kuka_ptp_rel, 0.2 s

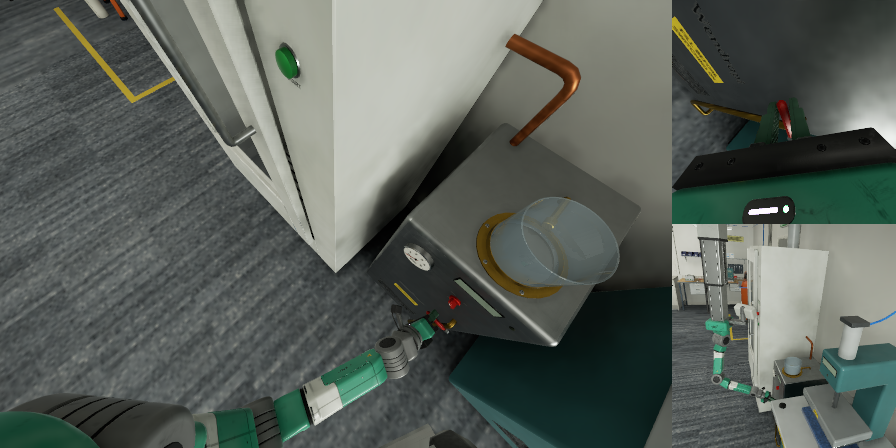R joints 115 19 -120 87 -144 21 -115, 504 -66 522, 84 15 -52, 50 15 85, 16. Torso joints 15. Base. Camera 219 52 1303, 13 34 -93, 94 -35 0

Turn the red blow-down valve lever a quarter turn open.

PTP_REL {A1 -4.85, A2 2.67, A3 4.25, A4 0.82, A5 9.28, A6 3.93, A7 1.38}
GRIP(0.1)
